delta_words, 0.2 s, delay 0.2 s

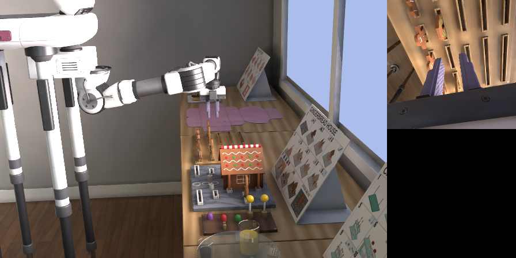R 63 574 2033, -1 100 0, 100 1 3, 25. Base. Camera 1529, -1 30 95, 100 4 0

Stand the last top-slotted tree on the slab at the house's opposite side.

R left 16 down 10 away 98 tipaway 0 B500500500
